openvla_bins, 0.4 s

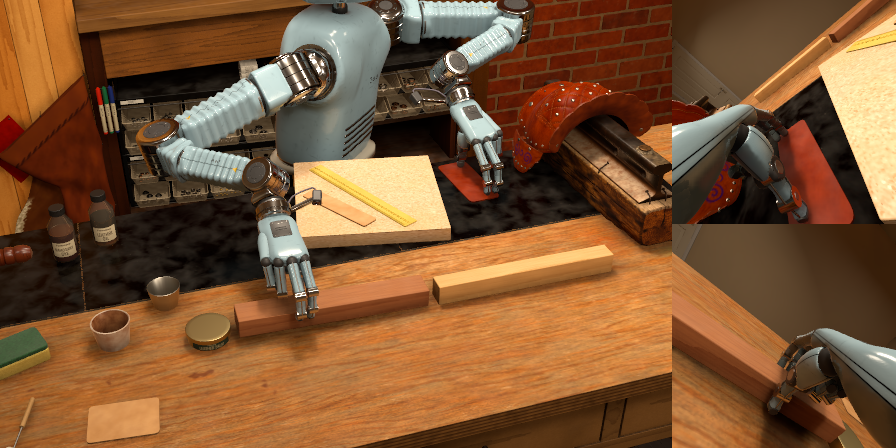R -62 139 1585, 8 93 35, 23 33 -92, 51, tips 16 56 128, 26 123 128, 7 123 127, -10 65 57, -22 62 51. L 307 -109 1989, 4 85 53, -39 -47 79, 108, tips 16 -22 126, 26 -153 128, 6 -154 127, -9 -63 72, -21 -61 63. Camera 1927, -3 -84 -54

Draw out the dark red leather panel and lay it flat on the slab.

128 128 128 128 128 128 85 128 128 128 128 128 128 128 128 128 128 128 128 128 128 128 127 122 130 140 125 131 247 128 124 129 128 131 129 130 127 127 128 129 125 128 128 125
